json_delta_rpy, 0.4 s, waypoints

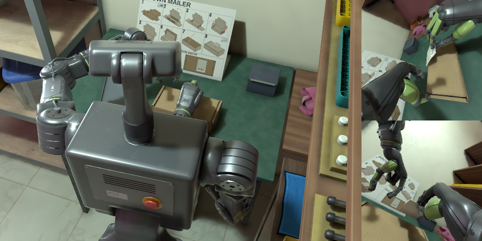R 494 -31 984, 83 -9 -55, 54 -9 84, 0, tips 15 40 123, 23 52 125, 6 53 124, -10 43 56, -22 42 51. L 560 79 955, 3 -1 -100, -37 93 -2, 42, tips 15 -19 125, 23 -75 126, 6 -75 125, -10 -40 66, -21 -39 59. Base. Camera -447 -188 1889, 65 14 -75, 23 -97 2

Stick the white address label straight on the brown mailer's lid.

{"right": {"position": {"x": -1.0, "y": 1.9, "z": -18.8}, "rotation": {"roll": 1.7, "pitch": 0.0, "yaw": 0.0}, "thumb": {"thumb_x": 0.3, "thumb_y": 5.3, "thumb_z": -1.7}, "index": {"index_x": -0.8, "index_y": -2.9, "index_z": -1.9}, "middle": {"middle_x": -0.4, "middle_y": -2.2, "middle_z": -1.3}, "ring": {"ring_x": 0.2, "ring_y": -0.3, "ring_z": 0.2}, "little": {"little_x": 0.5, "little_y": 0.0, "little_z": -0.1}}, "left": {"position": {"x": -0.3, "y": -0.8, "z": -0.1}, "grip": 0.44, "thumb": {"thumb_x": 0.1, "thumb_y": 0.3, "thumb_z": 0.0}, "index": {"index_x": 0.0, "index_y": -0.2, "index_z": 0.0}, "middle": {"middle_x": -0.5, "middle_y": 0.0, "middle_z": -0.1}, "ring": {"ring_x": -0.2, "ring_y": -0.3, "ring_z": -0.6}, "little": {"little_x": 0.3, "little_y": 0.0, "little_z": 0.0}}, "base": {"forward": -0.1, "left": 0.0, "turn_left": 0.0}}
